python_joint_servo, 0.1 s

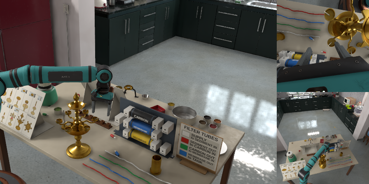R joints 27 11 79 -5 94 -68, 665 -336 273, -11 -4 -99, -64 76 4, 77. Base. Camera -71 -1615 1173, 54 70 -46, 81 -59 5
arm.servo_j([0.480, 0.190, 1.384, -0.089, 1.643, -1.185])
arm.gripper.move(0.077)
base.move(0.000, 0.000, 0.000)

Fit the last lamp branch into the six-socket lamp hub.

arm.servo_j([0.592, 0.177, 1.362, 0.112, 1.610, -1.322])
arm.gripper.move(0.080)
